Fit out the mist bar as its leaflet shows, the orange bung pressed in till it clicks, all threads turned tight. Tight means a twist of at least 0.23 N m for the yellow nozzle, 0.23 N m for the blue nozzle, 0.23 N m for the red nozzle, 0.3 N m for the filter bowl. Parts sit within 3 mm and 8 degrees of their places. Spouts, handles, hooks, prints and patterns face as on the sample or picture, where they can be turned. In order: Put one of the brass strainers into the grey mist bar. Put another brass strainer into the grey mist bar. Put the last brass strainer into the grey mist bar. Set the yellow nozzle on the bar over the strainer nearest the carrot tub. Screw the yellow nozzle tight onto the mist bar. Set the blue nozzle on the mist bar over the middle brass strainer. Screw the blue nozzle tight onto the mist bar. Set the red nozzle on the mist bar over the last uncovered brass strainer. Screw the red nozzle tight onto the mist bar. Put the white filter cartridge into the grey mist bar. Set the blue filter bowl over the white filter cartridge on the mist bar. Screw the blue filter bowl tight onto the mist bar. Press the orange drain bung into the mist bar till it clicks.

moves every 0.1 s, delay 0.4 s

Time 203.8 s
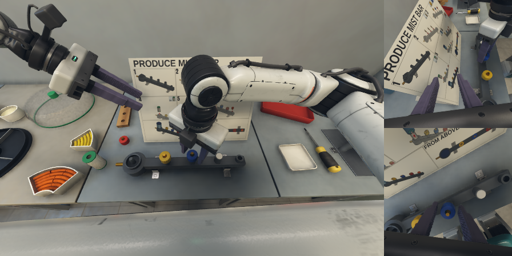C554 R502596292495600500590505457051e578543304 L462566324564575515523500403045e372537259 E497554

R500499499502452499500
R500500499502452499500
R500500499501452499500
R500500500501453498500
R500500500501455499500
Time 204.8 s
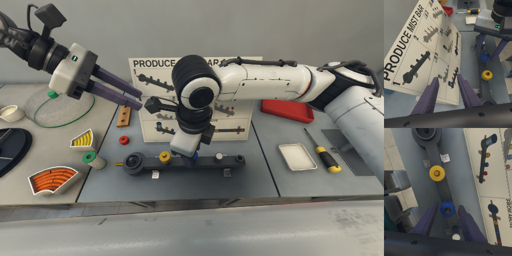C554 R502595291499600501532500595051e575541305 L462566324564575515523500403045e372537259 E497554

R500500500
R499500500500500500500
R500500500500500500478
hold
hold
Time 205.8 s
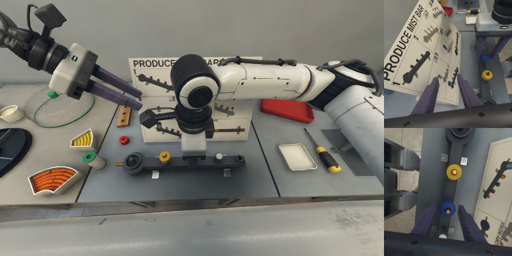C554 R502595291500600500498500600051e575540305 L462566324564575515523500403045e372537259 E497554

R500501500500544500495
R500501500500554500500e499498500
R500501500499555500500
R500501500500555500500
R500501500500556500500e499493500
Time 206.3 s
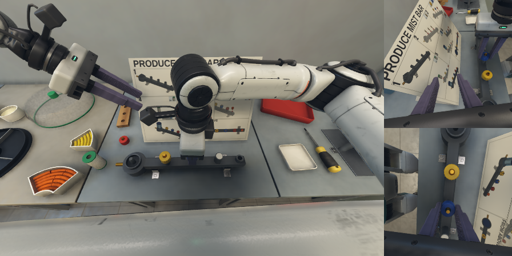C554 R502595291500600500521500598033e575541305 L462566324564575515523500403045e372537259 E497554

R500501500499556500500e500486500
R500501500500556500500 Le500502500
R500501500500555500500e499499500
R500501500499555500500
R500501500500556500500
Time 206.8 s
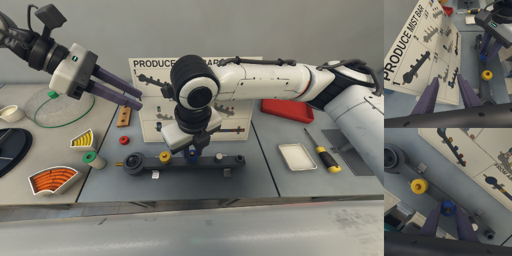C554 R502596291500600500595500532033e575538305 L462567324564575515523500403045e372537259 E497554

R500501500500556500500e499500500
R500501500500555500500
R500501500500555500500
R500501500500556500500
R500501500499556500500e500499500
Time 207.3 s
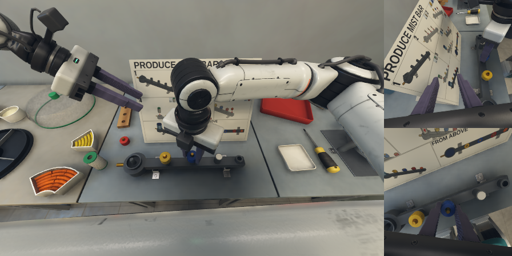C554 R502596291500600500582500443033e575538305 L462567324564575515523500403045e372537259 E497554

R500501500499556500500
R500501499500555500500
R500501499500555500500
R500501499499556500500
R500501499499556500500
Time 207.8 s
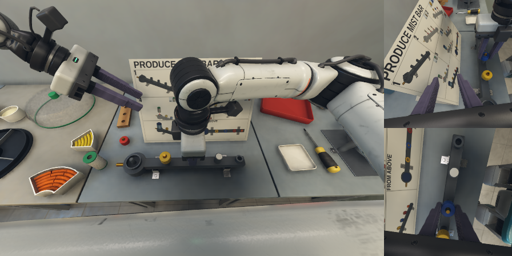C554 R502596291500600500492500400033e575538305 L462567324564575515523500403045e372537259 E497554

R500501499500555500500e500500500
R500501499500555500500
R500501499499556500500
R500501499499556501500
R500501499500555500500e500500500
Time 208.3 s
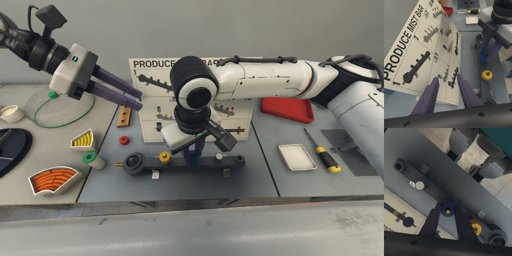C554 R502596291500600500406500466033e575538305 L462567324564575515523500403045e372537259 E497554

R500501499500555500500
R500501499500552500510
R500500499499533500500
hold
hold
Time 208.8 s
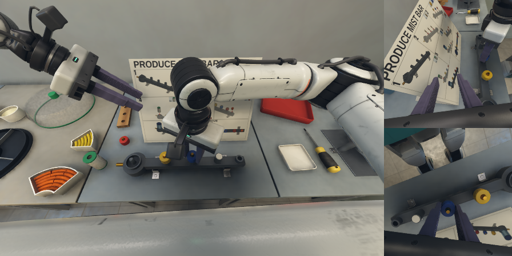C554 R502596291500600500417500555033e575538305 L462567324564575515523500403045e372537259 E497554

R500500499500500500500
hold
R500500501500496500500
R500500501500477500500
R500500500500456500500e500497500
